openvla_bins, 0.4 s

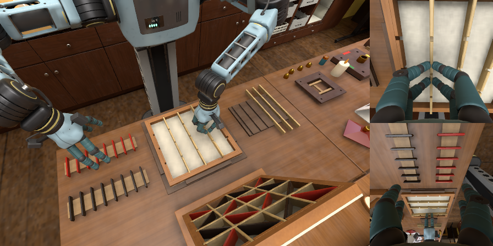R -256 58 507, 29 43 86, -41 -75 51, 112, tips 19 -66 131, 19 66 131, -19 66 131, -19 -66 131. L 80 16 679, 3 57 82, -91 36 -22, 0, tips 19 7 129, 19 -8 130, -19 -8 130, -19 8 130. Base. Camera 622, -1 -56 -83

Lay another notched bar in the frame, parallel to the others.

128 128 128 128 128 128 255 128 128 128 128 128 128 128 128 128 128 128 128 129 132 133 130 127 129 0 128 128 128 128 128 128 128 128 128 128 128 128 128 128 128
